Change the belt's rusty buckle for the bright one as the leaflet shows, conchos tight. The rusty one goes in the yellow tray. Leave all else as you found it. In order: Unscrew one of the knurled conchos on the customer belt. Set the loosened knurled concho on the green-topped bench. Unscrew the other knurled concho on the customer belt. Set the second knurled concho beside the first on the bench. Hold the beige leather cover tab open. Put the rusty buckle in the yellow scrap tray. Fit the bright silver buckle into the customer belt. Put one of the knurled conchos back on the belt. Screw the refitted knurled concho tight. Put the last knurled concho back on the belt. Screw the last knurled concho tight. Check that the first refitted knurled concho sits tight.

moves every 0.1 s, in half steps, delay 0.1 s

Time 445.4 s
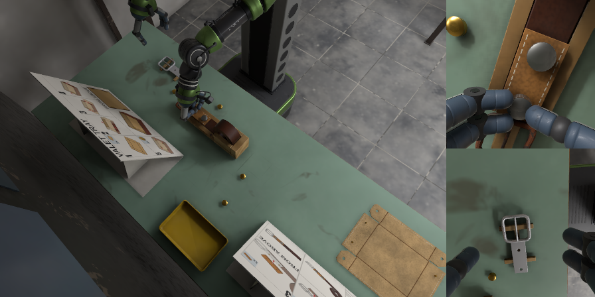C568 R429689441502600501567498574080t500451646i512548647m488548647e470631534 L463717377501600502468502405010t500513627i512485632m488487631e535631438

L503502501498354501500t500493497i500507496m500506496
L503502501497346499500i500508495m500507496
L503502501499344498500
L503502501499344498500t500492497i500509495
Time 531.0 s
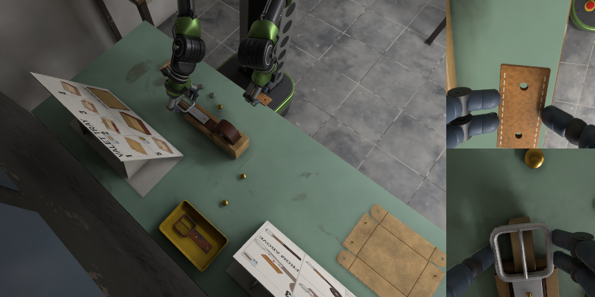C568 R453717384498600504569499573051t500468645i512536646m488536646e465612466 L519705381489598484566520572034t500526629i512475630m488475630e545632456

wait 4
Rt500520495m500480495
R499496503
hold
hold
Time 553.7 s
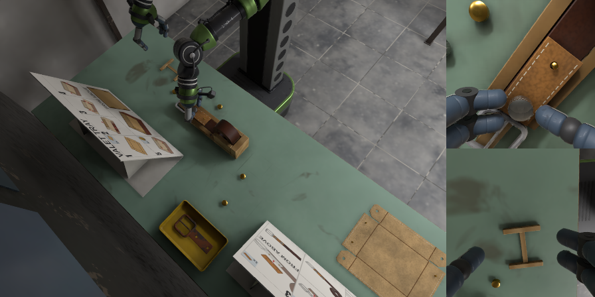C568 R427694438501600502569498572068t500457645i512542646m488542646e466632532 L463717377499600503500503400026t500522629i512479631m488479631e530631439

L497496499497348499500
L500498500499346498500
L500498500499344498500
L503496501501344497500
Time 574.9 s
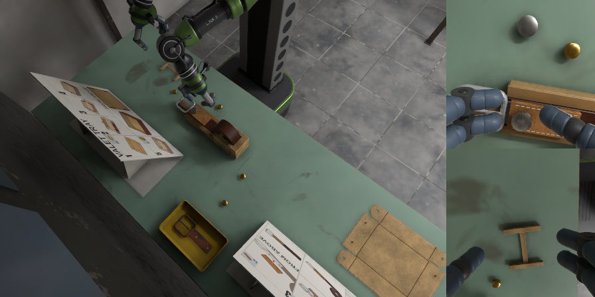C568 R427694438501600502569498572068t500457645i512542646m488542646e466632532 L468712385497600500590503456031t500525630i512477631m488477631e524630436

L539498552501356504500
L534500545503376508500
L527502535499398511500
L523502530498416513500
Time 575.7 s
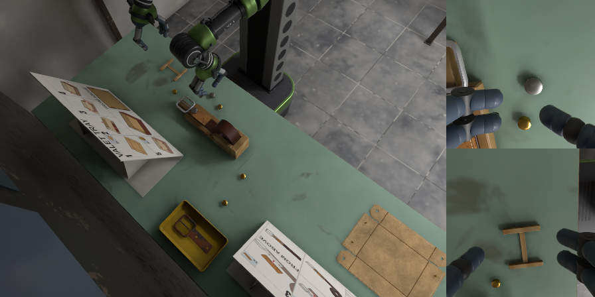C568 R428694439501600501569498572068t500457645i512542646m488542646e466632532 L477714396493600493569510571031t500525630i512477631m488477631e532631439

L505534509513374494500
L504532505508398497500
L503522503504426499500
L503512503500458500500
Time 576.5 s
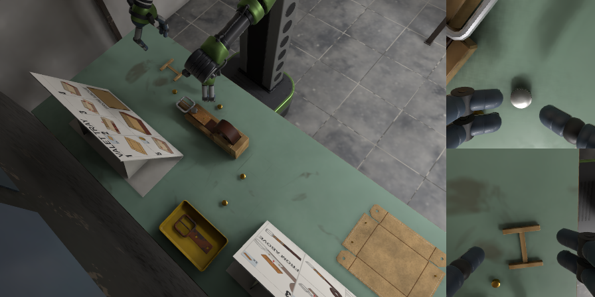C568 R428694439501600502569498573068t500457645i512542646m488542646e466632532 L477720397500600496507504600031t500525630i512477631m488477631e533631439

hold
hold
L503506503
L503514503
L503526503
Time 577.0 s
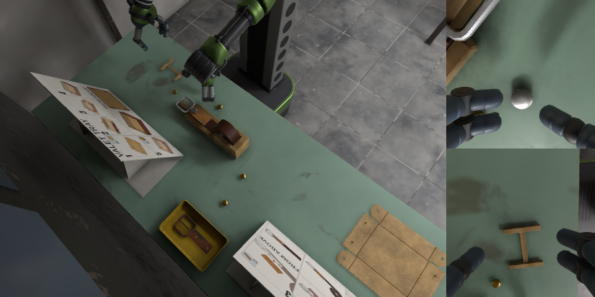C568 R427694438501600502569498572068t500457645i512542646m488542646e466632532 L477720397500600496506504600031t500525630i512477631m488477631e533631438

L503532501
L501530502
L501522502t500496500i500504500m500504500
Lt500495500i500505500m500505500
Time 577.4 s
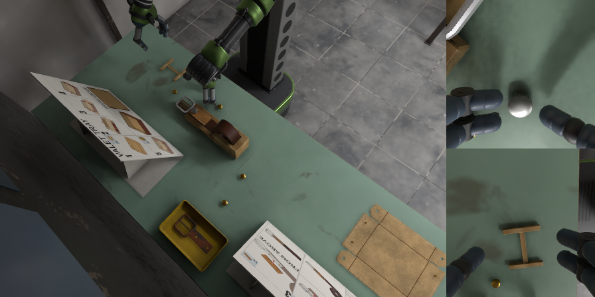C568 R427694438501600502569498572068t500457645i512542646m488542646e466632532 L477725397500600496506504600031t500525630i512477631m488477631e531631437

Lt500495500i500505500m500505500
Lt500495500i500505500m500505500
Lt500496500i500505500m500505500
L502502499t500496501i500505500m500505500
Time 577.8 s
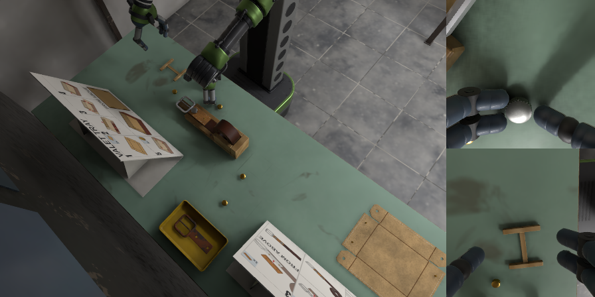C568 R427694439501600501569498572068t500457645i512542646m488542646e466632532 L477726398500600497506503600018t500518629i512483631m488483631e531631436

Lt500496501i500505500m500505500
Lt500501501i500505500m500499500
Lt500499499i500501499m500501499
Lt500497498i500502498m500503498
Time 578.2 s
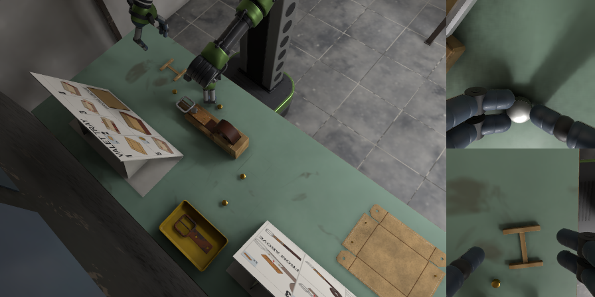C568 R427694439501600502569498572068t500457645i512542646m488542646e466632532 L477726397500600497506503600014t500517630i512486632m488485631e531631436

hold
hold
L503498501
L503494501501496502500
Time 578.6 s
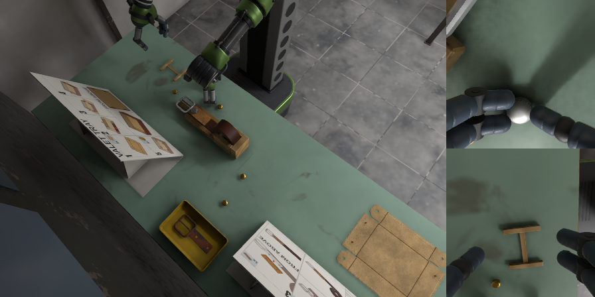C568 R427694438501600502569498572068t500457645i512542646m488542646e466632532 L477726397500600497506503600014t500516629i512486631m488485631e531631436

L501484502501486502500
L501470502501470502500
L500452500500440500500
L501438496500412500500
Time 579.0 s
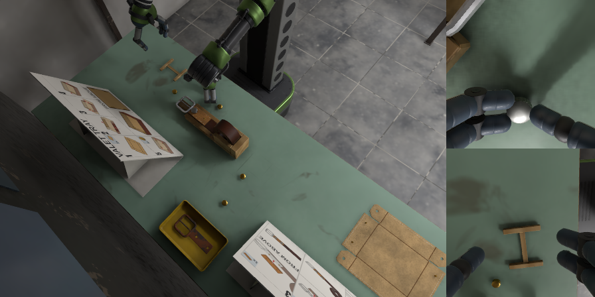C568 R427694438501600502569498572068t500457645i512542646m488542646e466632532 L477724397500600497497503600014t500516629i512486631m488485631e534631439

L499438484500384500500
L495444468501368502500
L489462449501358502500
L487476430501354502500
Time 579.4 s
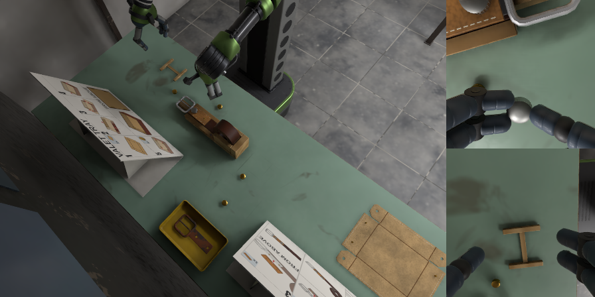C568 R428694439501600502569498573068t500457645i512542646m488542646e466632532 L477714394502600497438504579014t500516629i512486631m488485631e540632445

L485490418501352502500
L483496411501352502500
L483500411499354503500
L482504415497358503500
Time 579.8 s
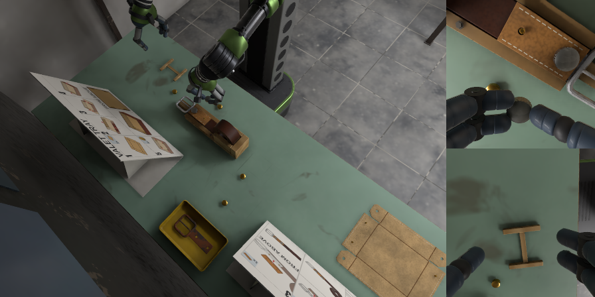C568 R427694438501600502569498572068t500457645i512542646m488542646e466632532 L475712381503600501400503508014t500516629i512486631m488485631e540632445

L485510431497374503500
L488514447496394501500
L491514467496428501500
L494512483496456501500
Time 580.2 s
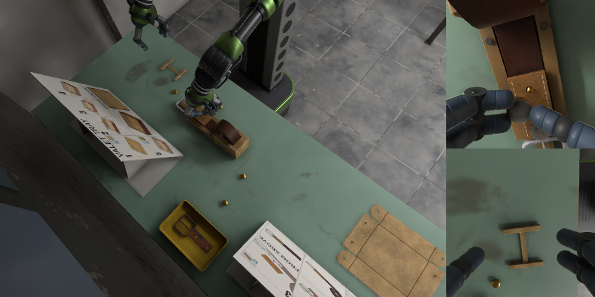C568 R427694438501600502569498572068t500457645i512542646m488542646e466632532 L472714371502600503415503447014t500516629i512486631m488485631e538632443

L499510496496478501500
hold
hold
hold
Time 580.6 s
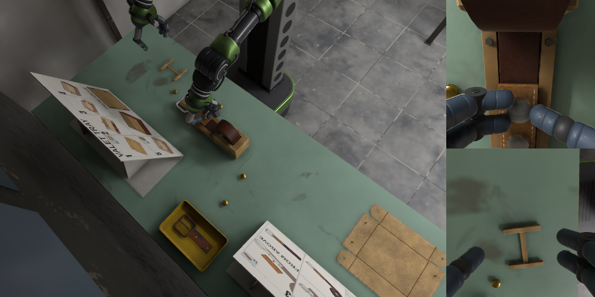C568 R427694438501600502569498573068t500457645i512542646m488542646e466632532 L472716368500600501427501431014t500516629i512486631m488485631e537632442

hold
L503500501
L503504501
L503506501
L503506501
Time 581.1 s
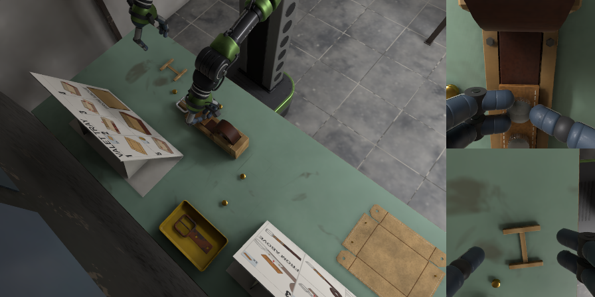C568 R427694438501600502569498572068t500457645i512542646m488542646e466632532 L472716368501600501427501431014t500516629i512486631m488485631e537632442

L501506502
L501506502
hold
hold
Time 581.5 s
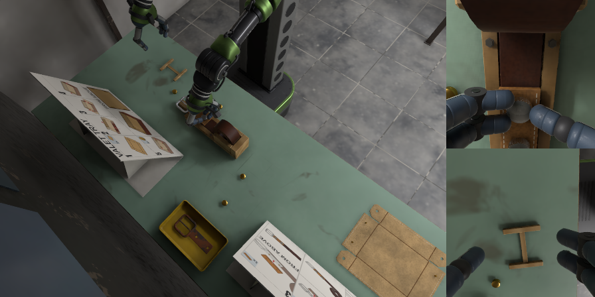C568 R427694438501600502569498572068t500457645i512542646m488542646e466632532 L472717368501600501427501431013t500516629i512486631m488485631e537632442

hold
L501502502501532497500t500495498i500504498m500504498
L501502502501562497500
L501502502500592500500
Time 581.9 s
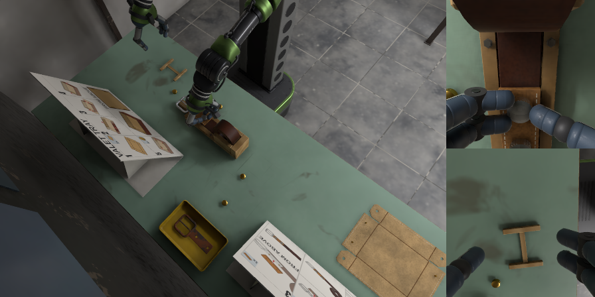C568 R427694439501600502569498573068t500457645i512542646m488542646e466632532 L472718369502600501419502441013t500516629i512486630m488486630e537632441

L501500502501610502500
L501500502499626503500
L501500502501638502500
L499500503501644502500
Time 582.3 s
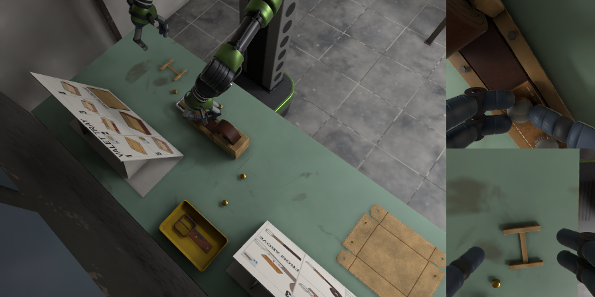C568 R427694439501600502569498572068t500457645i512542646m488542646e466632532 L472718369503600499400503502013t500516629i512486630m488486630e534631436

L499500503501646502500
L499500503501648502500
L501500502503648501500
L501500502502648499500
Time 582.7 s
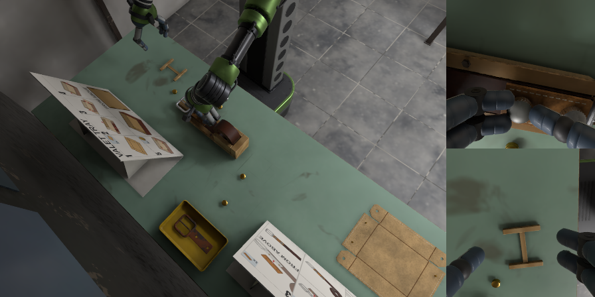C568 R428694439501600501569498573068t500457645i512542646m488542646e466632532 L472718369501600497433503574013t500516629i512486630m488486630e527628424

L501500502502648499500
L501500502502648499500
L501498502503648497500
L501498502501646497500
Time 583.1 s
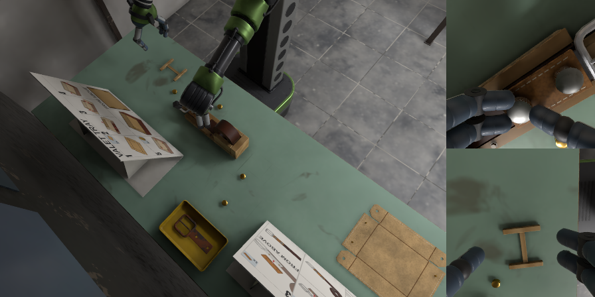C568 R427694439501600502569498573068t500457645i512542646m488542646e466632532 L472718369499600497498503600013t500516629i512486630m488486630e520624417

L501498502501646497500
L501498502501646497500
L501498504501648497500
L501498504499648498500
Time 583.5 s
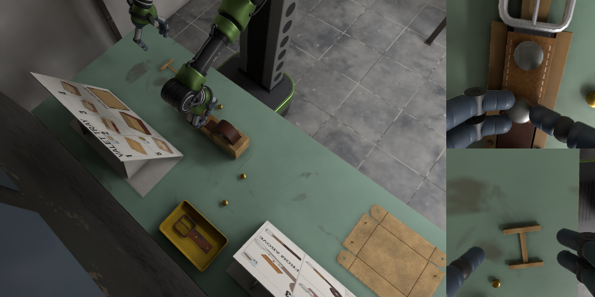C568 R427694438501600502569498573068t500457645i512542646m488542646e466632533 L472718369497600499578503563013t500516629i512486630m488486630e512621415

L501498502499648498500
L503498501499640496500t500496498i500503498m500503499
L503498501499602496500t500499500i500501500m500501500
L503498501497550499500t500501500i500499500m500499500
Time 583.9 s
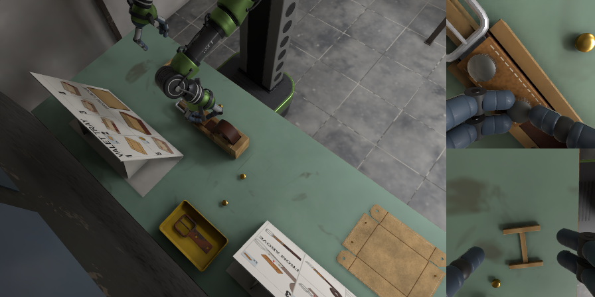C568 R427694439501600502569498572068t500457645i512542646m488542646e466632533 L472717369498600501600502491013t500516629i512486631m488485631e514624422

L501492502498472501500t500503500i500498500m500498500
L501486502498408501500t500504500i500496500m500496500
L497480503500364500500t500505500i500495500m500495500
L496482506502348499500i500494500m500495500
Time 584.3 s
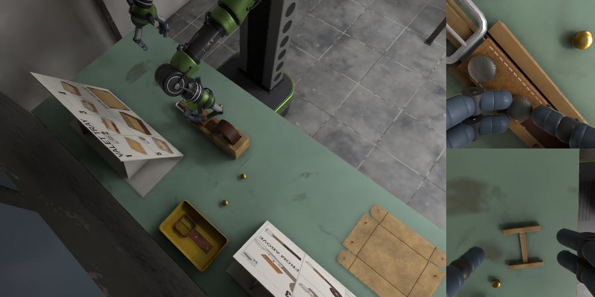C568 R427694439501600502569498572068t500457645i512542646m488542646e466632532 L472716369497600499597503523021t500520629i512483631m488482631e513623420

L496486506502344499500i500496500
L500492506502342499500
L501496504503340501500t500501501
L503498503503340501500
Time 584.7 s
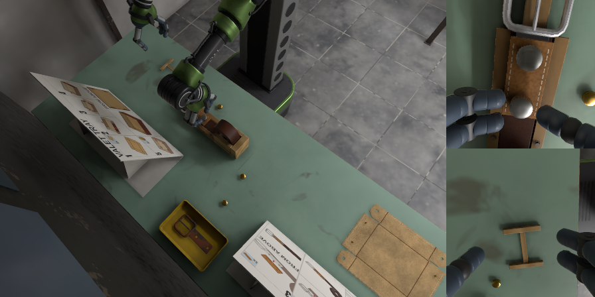C568 R427694438501600502569498572068t500457645i512542646m488542646e466632533 L471715369499600497544503590026t500522629i512479631m488479631e515622415

L501498502503340503500
L501498504503340503500
L501498504501340504500
L501498504501340502500
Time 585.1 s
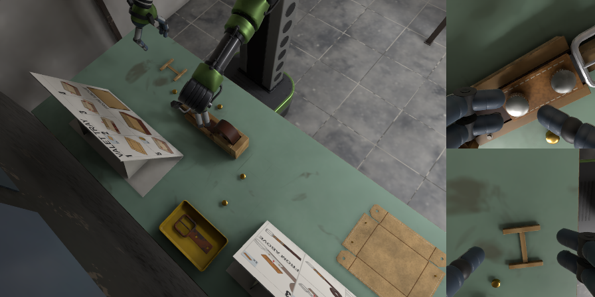C568 R428694438501600502569498573068t500457645i512542646m488542646e466632533 L471715369501600498458503591027t500523630i512479631m488479631e523626421

L501498504501340502500
L501500502501340502500
L504506499499340503500
L507512496497344503500
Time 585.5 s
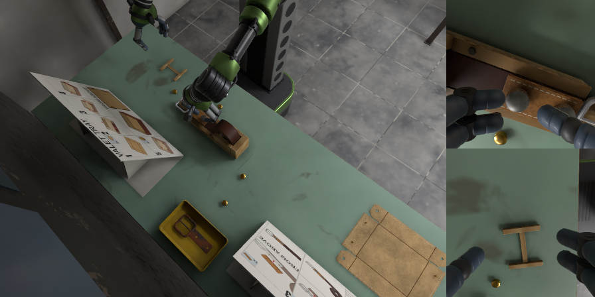C568 R428694439501600502569498572068t500457645i512542646m488542646e466632533 L471715370503600501403503524027t500523630i512479631m488479631e532630433

L507514496497358503500
L503512497496374501500
L499508498496392501500t500495500i500505500m500505500
L497502499494424502500
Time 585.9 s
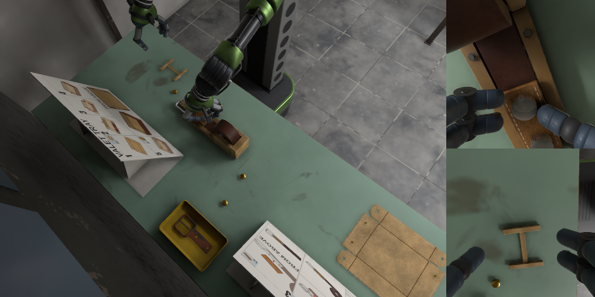C568 R428694439501600502569498572068t500457645i512542646m488542646e466632532 L472717369502600503412503452025t500522630i512479631m488479631e536632440

Lt500495500i500505500m500505500
Lt500501500i500505500m500505500
Li500505500m500505500
Li500505500m500505500
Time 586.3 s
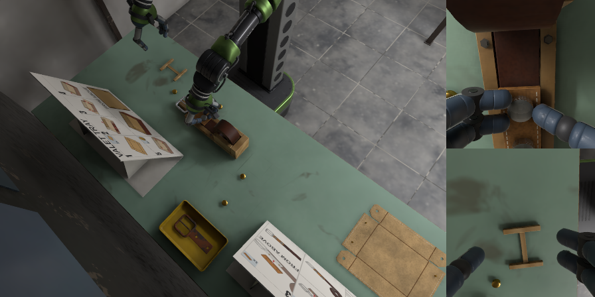C568 R427694438501600502569498572068t500457645i512542646m488542646e466632532 L472718369501600501423502437017t500520630i512486631m488486631e537632442

Li500505500m500505500
Li500500499m500505500
Lt500497499i500501499m500501499
L500500500500514500500t500495498i500502498m500502498
L502500499500546500500t500494497i500504498m500503497
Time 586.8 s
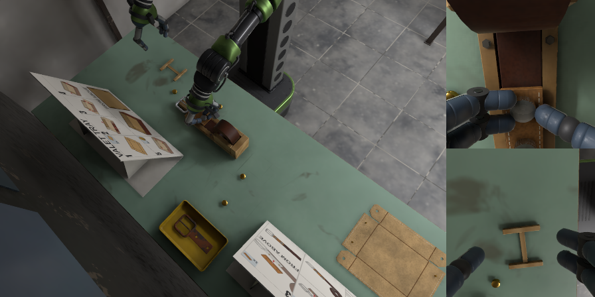C568 R428694439501600502569498573068t500457645i512542646m488542646e466632532 L472718369501600501422501437015t500520630i512488631m488488631e537632442

L502500499500576500500t500496498i500503499m500503498
L502500499500604500500
L500498500500628500500t500496498i500504498m500503498
L500498500501646502500
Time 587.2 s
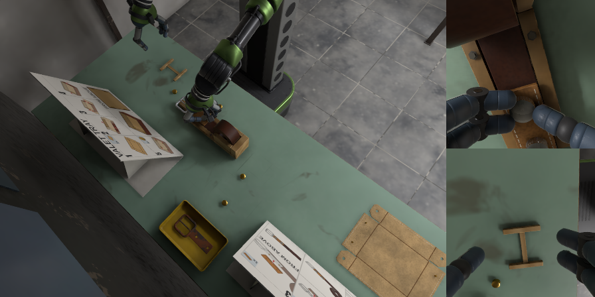C568 R427694439501600502569498572068t500457645i512542646m488542646e466632532 L472718369503600500404503473014t500519629i512488631m488489631e535631438

L498498501501656502500t500495498i500505498m500504498
L498498501501660502500
L498498501503660501500
L499498503503660501500t500496498
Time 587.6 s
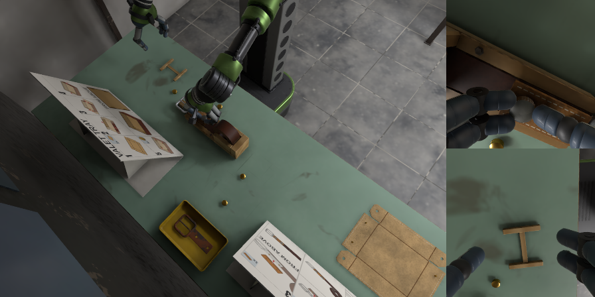C568 R428694438501600502569498573068t500457645i512542646m488542646e466632532 L472718368502600497417503555013t500519629i512488631m488489631e528629426

L499498503504660499500
L499498503502660499500
L499498504501662497500
L499498504501662497500
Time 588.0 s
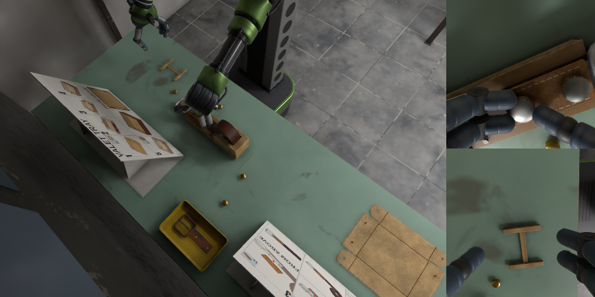C568 R428694438501600502569498573068t500457645i512542646m488542646e466632532 L472718368499600497479503598013t500519629i512488631m488489631e521624417

L499498504501660496500
L500498506501660496500
L500498506501660496500
L502498506499662496500
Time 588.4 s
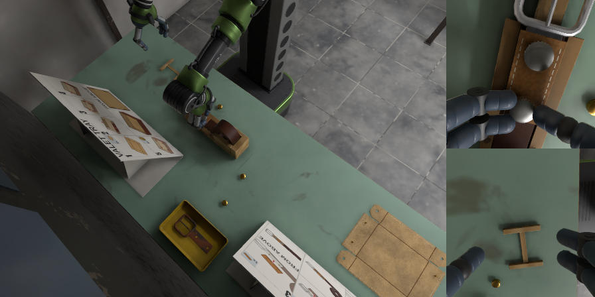C568 R427694438501600502569498572068t500457645i512542646m488542646e466632533 L471718368497600498571504570013t500519629i512488631m488489631e511621414

L502498506499662496500
L504498505499638496500t500498499i500502499m500502499
L503498503499590496500t500499500i500501500m500501500
L503494503499522496500t500501500i500499500m500499500
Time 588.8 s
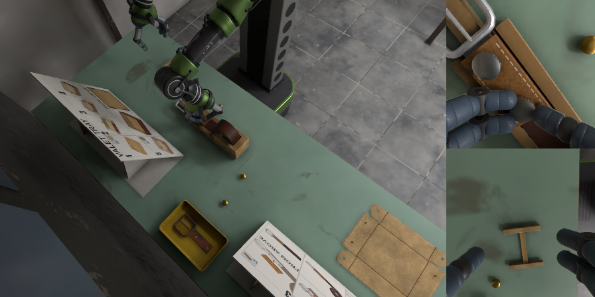C568 R427694439501600502569498572068t500457645i512542646m488542646e466632533 L471718369497600501600503494014t500519629i512488631m488489631e514624422

L503488501497446499500t500503500i500497500m500497500
L501484502498390501500t500504500i500496500m500496500
L497482503500356500500t500505500i500491500m500491500
L496484506502346499500t500502500
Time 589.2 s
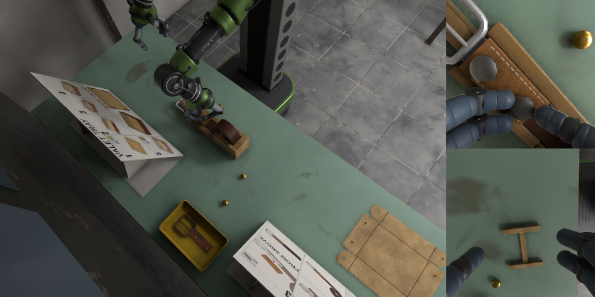C568 R427694439501600502569498572068t500457645i512542646m488542646e466632532 L471716369497600499598503521020t500522629i512485631m488486631e512623419

L498490507502342499500t500499500
L502494506502340499500
L504496505502340499500
L503496503503340501500
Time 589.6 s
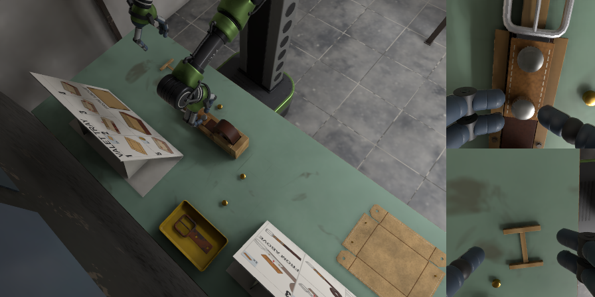C568 R427694438501600502569498572068t500457645i512542646m488542646e466632533 L471715369499600497546503589027t500522629i512478631m488479631e515622415

L503498501503340501500
L501498502501340504500
L501498502501340504500
L503502501501340502500
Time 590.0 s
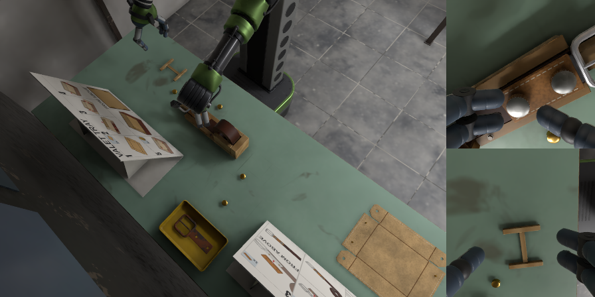C568 R428694438501600502569498573068t500457645i512542646m488542646e466632533 L471715369501600498460503592027t500522629i512478631m488479631e524627422

L506510500501340502500
L508516497499340503500
L508516497497340503500
L504510499497364503500t500496501i500506500m500506500
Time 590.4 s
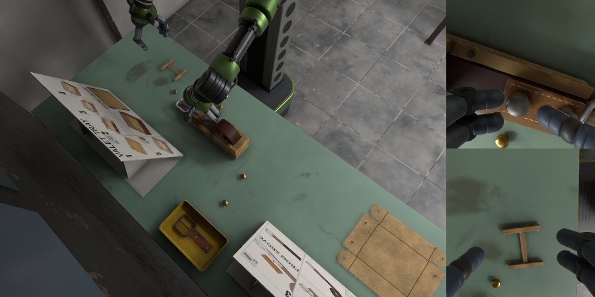C568 R428694439501600502569498572068t500457645i512542646m488542646e466632532 L472717369503600501404503527027t500522629i512478631m488479631e532631433

L500504500497410503500
Lt500495500
Lt500495500i500506500m500506500
Lt500495500i500506500m500506500
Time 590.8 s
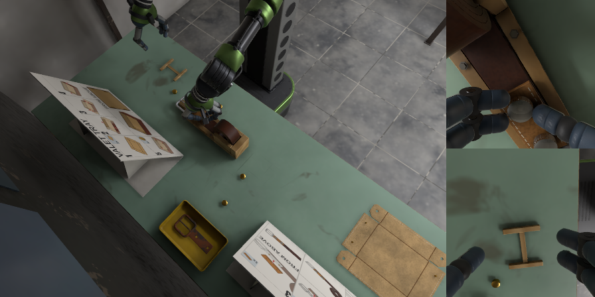C568 R427694439501600502569498572068t500457645i512542646m488542646e466632532 L472718369501600501403502477017t500518630i512484631m488484631e535631438

Lt500500499i500506500m500503500
Lt500498499i500501499m500502499
Lt500496497i500502497m500503497
L500500500500504500500t500494497i500502497m500504497
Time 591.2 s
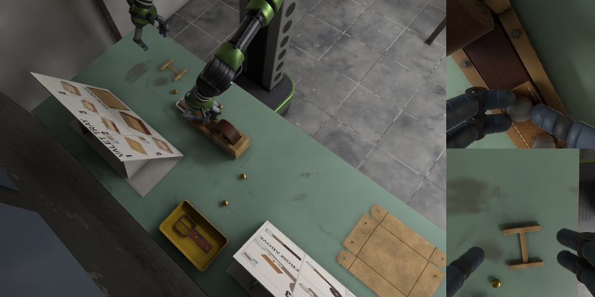C568 R428694439501600502569498573068t500457645i512542646m488542646e466632532 L472718369501600501403501476014t500517630i512486632m488486632e535632439

L500500500499542498500
L503500501499588498500t500496498
L501500502498630501500t500496498i500504498
L501500502501650502500t500495498
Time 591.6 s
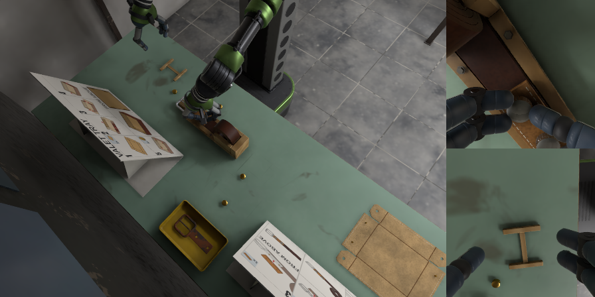C568 R427694439501600502569498572068t500457645i512542646m488542646e466632532 L472718369503600500400503503013t500516629i512486630m488486631e533631434

L501498502501658502500m500505498
L501498502503660501500
L501498502502660499500
L499498503502660499500
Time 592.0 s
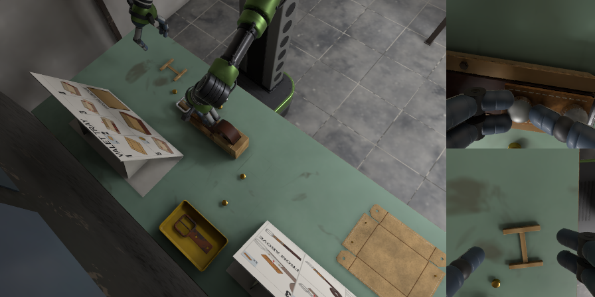C568 R427694438501600502569498572068t500457645i512542646m488542646e466632532 L472718369501600497438503578013t500516629i512486630m488486631e525627422

L499498504502660499500
L501498504504662499500
L501498504501662497500
L501498504501662497500
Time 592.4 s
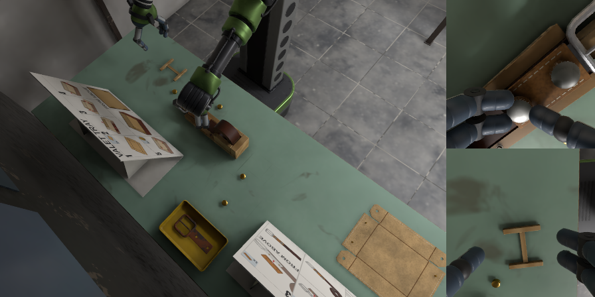C568 R428694438501600502569498573068t500457645i512542646m488542646e466632532 L472718369498600497521503598013t500516629i512486630m488486631e515622414

L501498504501660497500
L501498504501660496500
L501498504499660496500
L501498504499658496500
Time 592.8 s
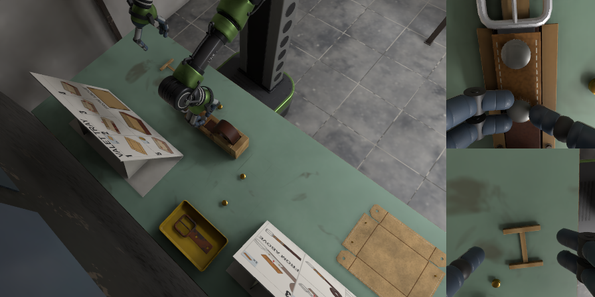C568 R427694438501600502569498573068t500457645i512542646m488542646e466632533 L472718369497600499589503545013t500516629i512486631m488486631e512622417

L503498503499622498500t500498499i500502499m500502499
L503498503499570498500t500501500i500499500m500499500
L503494503499490498500t500502500i500498500m500498500
L501486504497420499500t500503500i500496500m500497500
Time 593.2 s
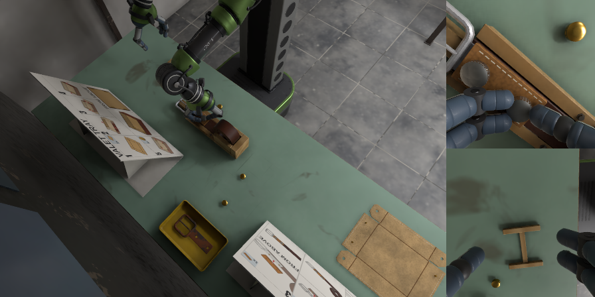C568 R428694439501600502569498572068t500457645i512542646m488542646e466632533 L472718369498600501599503485014t500517629i512485631m488485631e514625423

L497482503498372501500t500504500i500495500m500496500
L494482506500350500500t500504500i500495500m500494499
L496486506502344499500t500503500i500496500
L498492507504342499500t500502500
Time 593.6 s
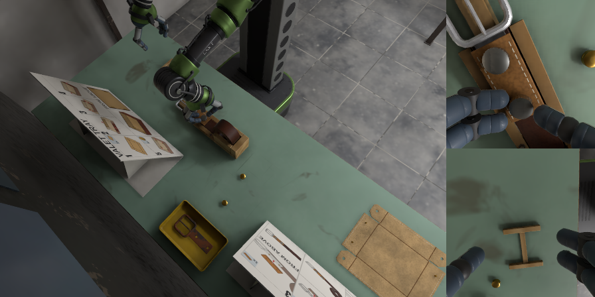C568 R427694438501600502569498572068t500457645i512542646m488542646e466632533 L471716369497600498587503549024t500521629i512480631m488480631e512622417

L501494504503340501500m500499500
L501498504503340501500
L503498503503340501500
L501498502503340501500
